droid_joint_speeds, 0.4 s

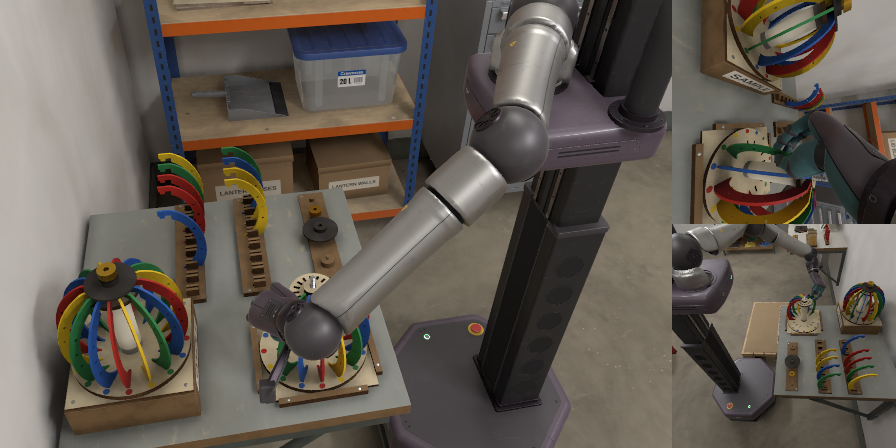R joints -59 93 -46 47 7 73 77, 539 251 145, -32 -41 -85, 73 -68 5, 0, tips 14 38 124, 24 53 125, 6 53 125, -10 38 59, -21 40 54. Torso joints 924. Base. Camera 593 923 991, -15 -72 -67, -98 19 1

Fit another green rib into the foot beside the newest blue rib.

[0.01, -0.09, -0.04, -0.05, -0.08, 0.04, -0.14, 0.82, 0.000, -0.028, 0.001, 0.000, 0.029, 0.001, 0.000, 0.029, 0.001, 0.001, 0.002, 0.009, -0.002, 0.000, 0.004, 0.000, 0.000, 0.000, 0.000]
